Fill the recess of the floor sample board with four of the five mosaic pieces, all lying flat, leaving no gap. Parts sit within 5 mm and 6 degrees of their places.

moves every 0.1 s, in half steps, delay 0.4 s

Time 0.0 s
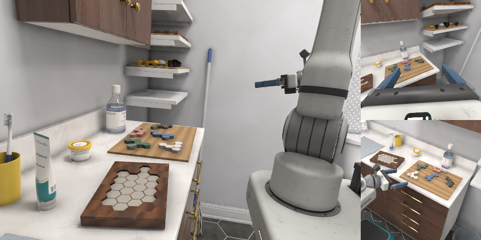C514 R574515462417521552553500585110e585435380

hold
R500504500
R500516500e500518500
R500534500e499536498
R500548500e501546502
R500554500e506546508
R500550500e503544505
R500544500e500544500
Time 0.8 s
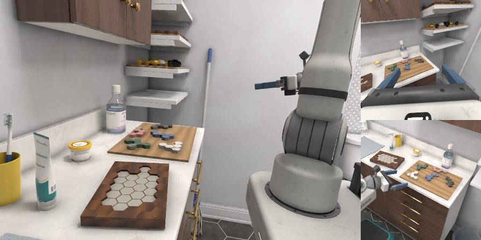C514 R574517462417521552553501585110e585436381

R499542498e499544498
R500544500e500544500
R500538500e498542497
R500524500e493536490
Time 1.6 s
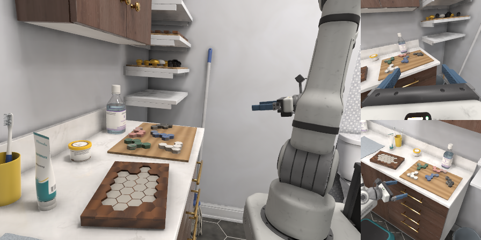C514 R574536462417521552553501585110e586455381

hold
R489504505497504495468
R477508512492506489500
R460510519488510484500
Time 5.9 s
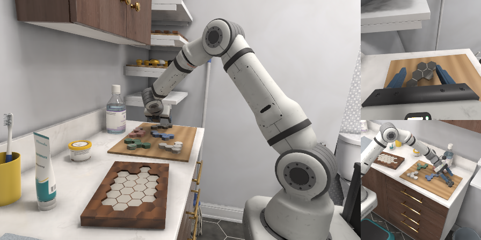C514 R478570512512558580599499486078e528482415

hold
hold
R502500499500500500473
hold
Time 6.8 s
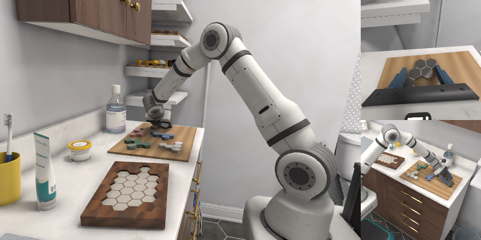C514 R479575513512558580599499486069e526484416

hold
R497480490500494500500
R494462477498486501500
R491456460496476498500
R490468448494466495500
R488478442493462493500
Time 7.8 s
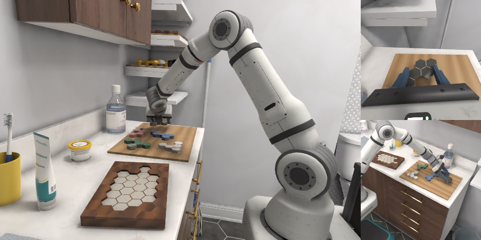C514 R477568506500560580600498502061e533476410

R490492438495462493500
R490492438494462495500
R492492437494462495500
R493492436497462495500
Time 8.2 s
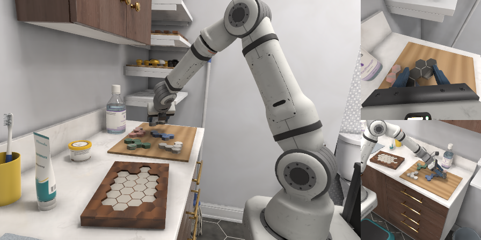C514 R475565493481565574595494530061e541469402

R492494434498462497500
R492496434498462497500
R495496435498460497500
R495494435498460497500
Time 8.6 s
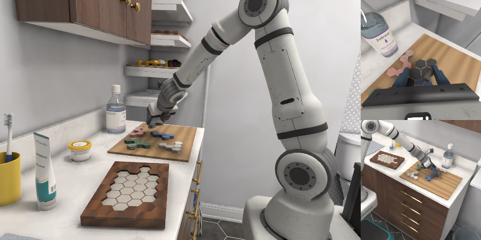C514 R473563480465569564583491555061e548464395

R497496434498462497500
R496498432499462498500
R497496431498460501500
R497496431498460501500
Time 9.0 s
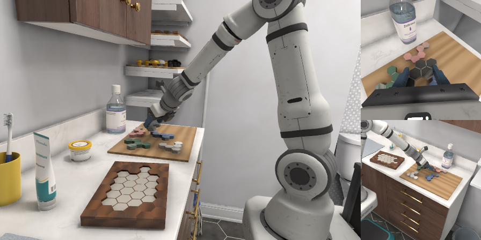C514 R471562466451571551564490576061e554461390

R499498430500460500500
R499498430500462500500
R500498428498462501500
R500496428498460501500
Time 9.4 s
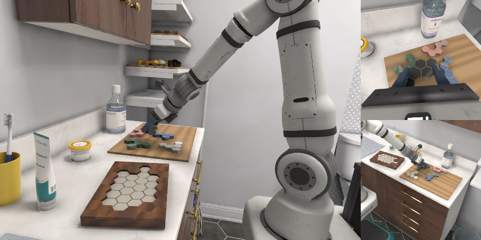C514 R470561452440572534540490591061e560459385

R502498427500460503500
R502498427498460504500
R504498426498462504500
R505500428498462504500
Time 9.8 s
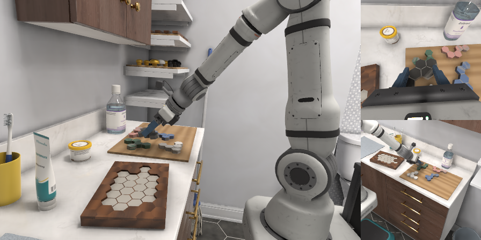C514 R470561437432572516513490599061e564458381

R505500425498460504500
R505500425496460505500
R507500424495462503500
R509502423495462503500
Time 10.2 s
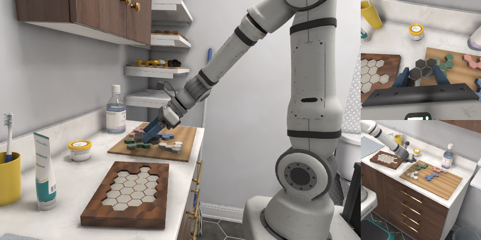C514 R471560421429570496485491598061e566457379

R510502424493460505500
R511502423493460505500
R513502422493462505500
R513504419493462505500
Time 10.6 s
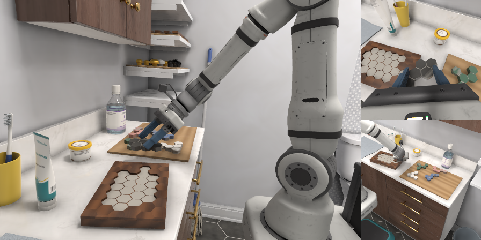C514 R472560406431568474458492591061e566457378

R513506419491462504500
R515508418490462503500
R517510417488464501500
R516514432492472499500
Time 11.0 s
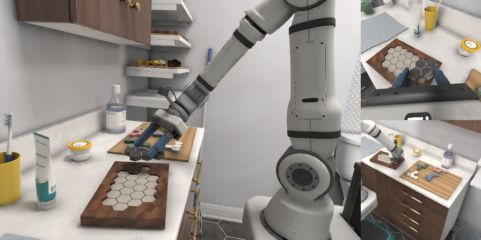C514 R475561389439564453435493576061e564457379

R511516453493480497500
R505510477495490496500
R501504492
hold
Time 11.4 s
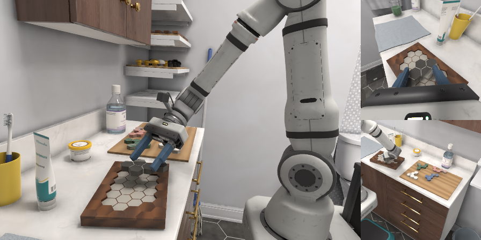C514 R478563372453560435417496556061e559458380

hold
hold
hold
hold
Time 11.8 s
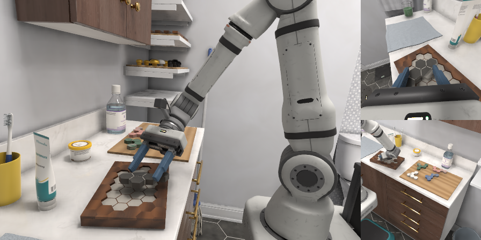C514 R479565365461558429412500548061e555459381

R488502477500498500500
R476504453
R470504440
R473502445
R483502466
hold
R500498500498500501500
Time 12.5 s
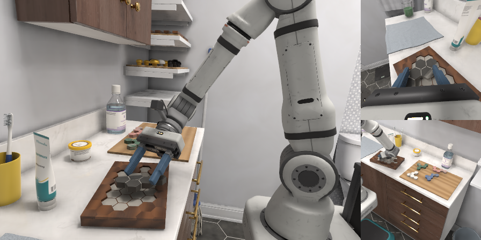C514 R477566360462558429412500547061e554459380

hold
hold
hold
hold
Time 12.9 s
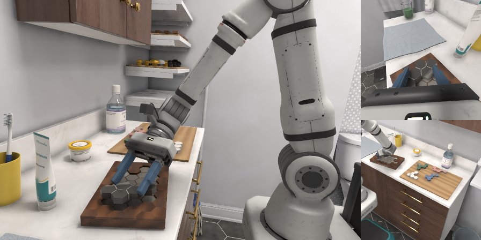C514 R473567353462558429412500547061e552460378

R501500502
R501504502
R502506499
R502508499
R500508500
R500510500
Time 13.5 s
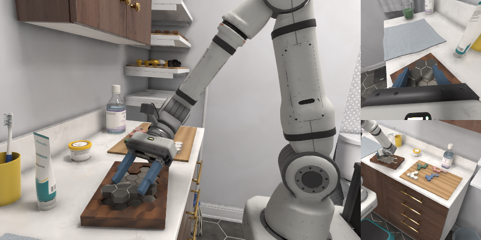C514 R473567353461558428412500547061e552460378

R500510500
R500510500
R501508502
R501510502
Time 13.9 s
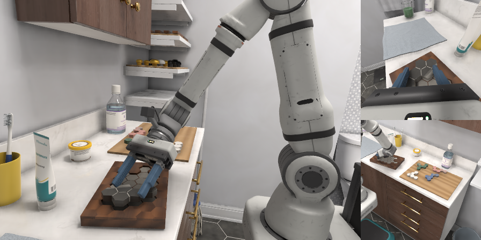C514 R473568353461558428412500547061e550460378

R500508500
hold
hold
R500500500500500500512
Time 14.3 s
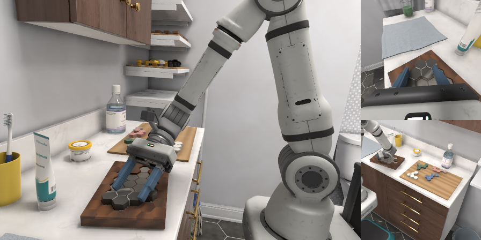C514 R474571353461558428412500547061e548461379

hold
hold
hold
hold
hold
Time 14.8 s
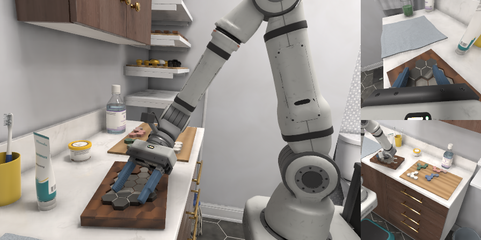C514 R473572353461558428412499547061e547461379

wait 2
R500480507502502506500
R498462518504504509500
R497454547505512511500
R490460576504520509537
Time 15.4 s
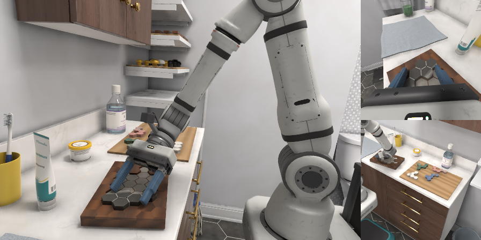C514 R473572353461558428412499547073e547461379

R486472601503526508500
R486480611502530506500
R485488616502530503500
R486492618500528500500
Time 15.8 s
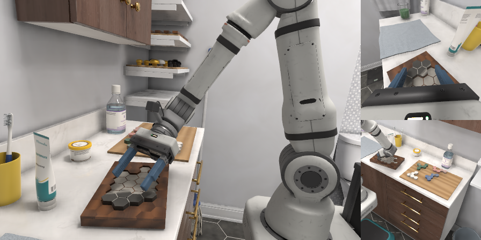C514 R473564360453557432415493552073e554459378

R486496618499528498500
R485498616500526497500
R485500616500524497500
R486504618498524497500
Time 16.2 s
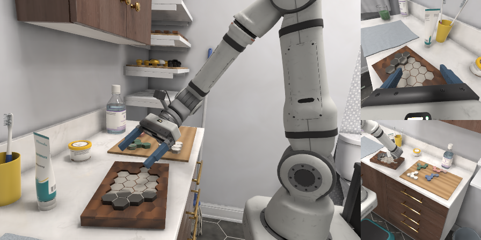C514 R470560383439556444428489568104e558459381

R486506618497524495500
R485508616497522495500
R484510615497520495500
R485516614497518495500
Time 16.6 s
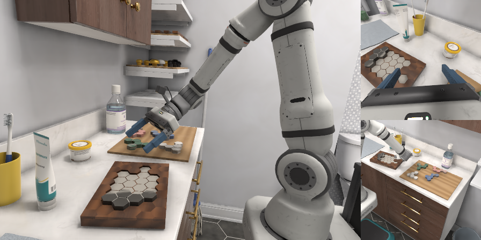C514 R467560408431557456441491580110e556460388

R488518600497516495500
R490520583497514495500
R492520557497510495500
R496518535498506497500
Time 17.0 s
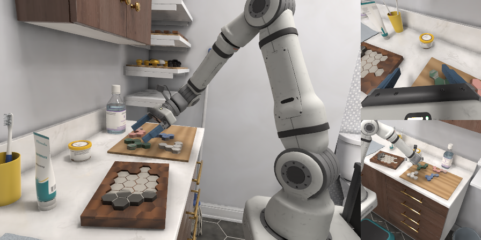C514 R464561429427558464452495588110e552464399

R499512516
hold
R500500500
R500500500
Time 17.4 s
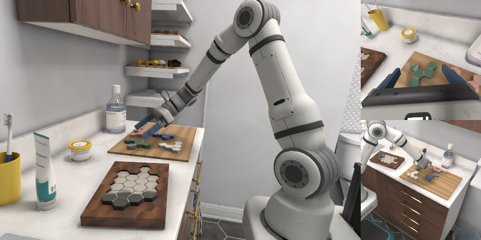C514 R461566447426560469461500592110e548469409

hold
R500500500499500498500
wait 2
R481506491
R464514484
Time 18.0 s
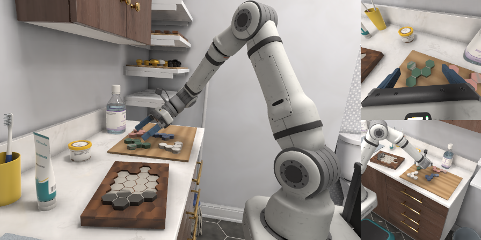C514 R461567449426560469462500592110e547470411

R454518481
R458518483501500502500
R473518487
R487522492
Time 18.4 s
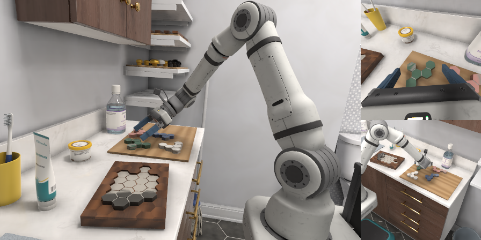C514 R459568448426560469462500592110e546471411

R496518498
R500512500
hold
R500502500
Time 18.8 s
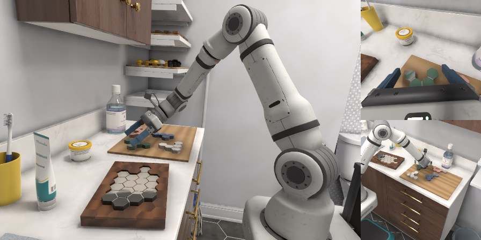C514 R452572444426560469462500592110e541473412

hold
hold
R500500500500500500473
hold
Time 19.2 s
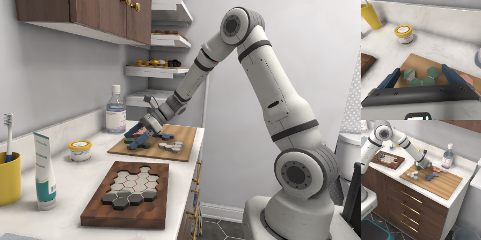C514 R452574444426560469462500592110e539474413

hold
hold
hold
hold
hold
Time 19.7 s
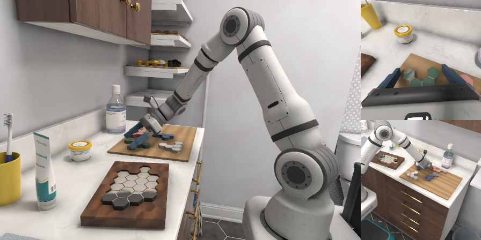C514 R451574444426560469462500592105e539474413

hold
R502482496502504499500
R503464490503508500500
R506458481503518498500
R510468473500526493500
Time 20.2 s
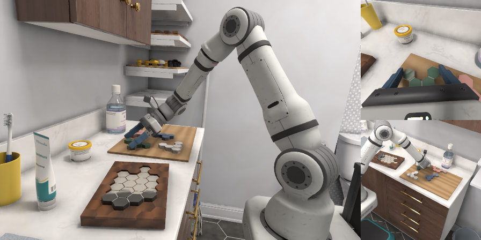C514 R451574444426560469462500592093e539474413

R512476469496534491500
R514480465495536489500
R513484463495536489500
R512486462496536491500
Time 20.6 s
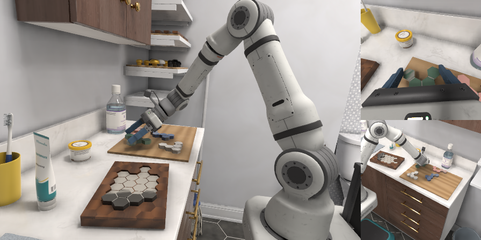C514 R452568442424561477470499596093e543470407

R514490461494538492500
R514490461494538492500
R514490461493536493500
R514492461494536495500
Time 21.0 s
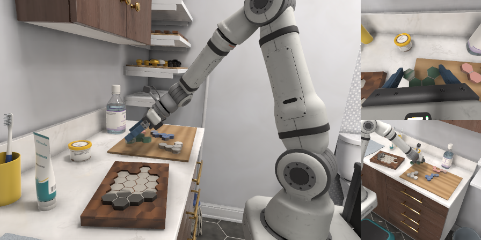C514 R455565434425566494496504600093e550463394

R515494460494538495500
R516494457494538495500
R515494455495538496500
R513494456495536496500
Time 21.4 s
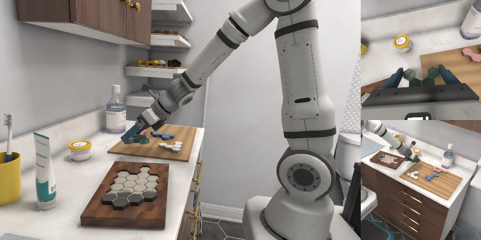C514 R458563426430570511523508597093e557459383

R516498457493536497500
R517500456493538497500
R515498455493538497500
R515498455495538496500
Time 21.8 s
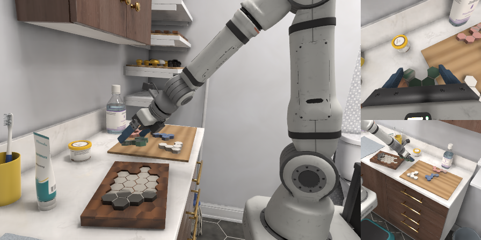C514 R461561417437573527550510586093e563457376

R515498455495538496500
R515500455496538498500
R514500458498538497500
R513500459498538497500
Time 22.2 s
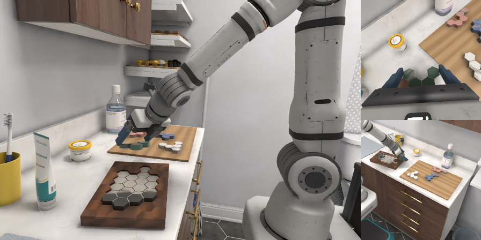C514 R465561408448576540571513569093e565457372

R513500459500538497500
R515500460502538496500
R514500461502538496500
R512502462502538496500
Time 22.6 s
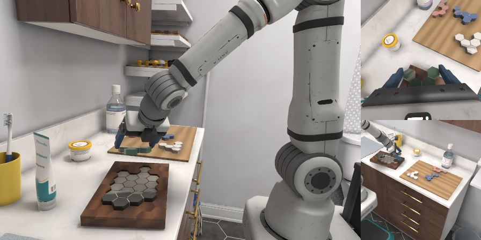C514 R468561399463578551588512546093e563457370

R512504462505538497500
R512504462507538495500
R513502463508536494500
R513504466510536493500
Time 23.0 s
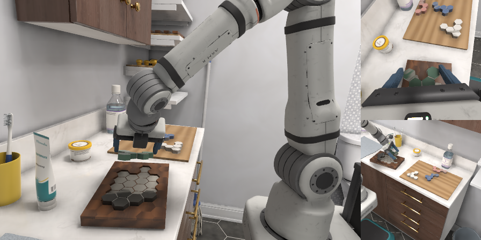C514 R471561390480578560598510520093e557458367

R511504467510536493500
R510506466511536492500
R511508467513536493500
R512508469514534492500
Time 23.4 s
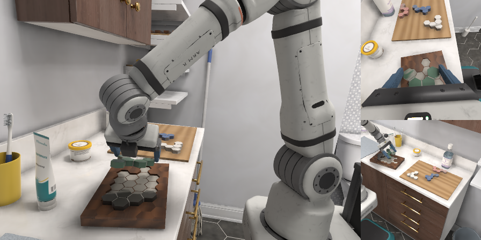C514 R474562382500575567600506494093e547461362

R510508473513530491500
R508510477511526492500
R506512484508518494500
R505512489507512495500
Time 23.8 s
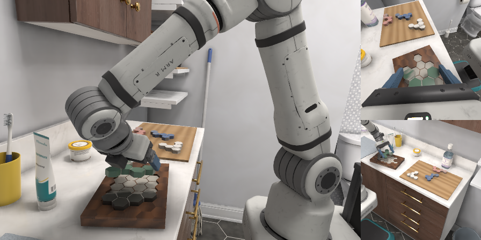C514 R476563375522568570595502468093e535466357

hold
R502504499
R501500502
hold
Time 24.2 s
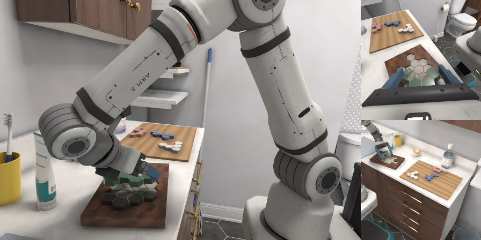C514 R478565371537561570588500453093e526472353

hold
hold
hold
R502502499
R506504501
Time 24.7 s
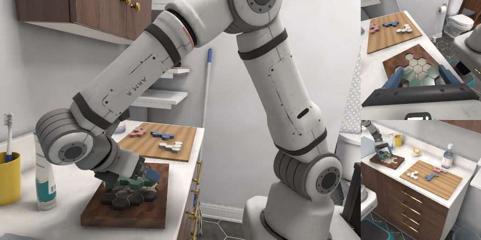C514 R478566371539560570588500452093e524473353

R508506501
R506508501
R502510499
R500510497
R500510500
R500510500
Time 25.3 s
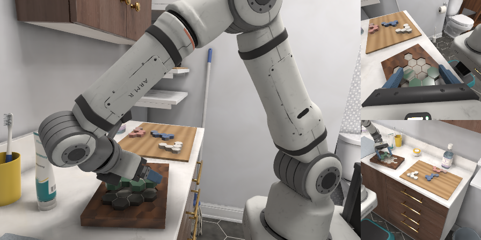C514 R479567371538560570588500452093e524473353

R500512500
R500512500
R500510500
hold
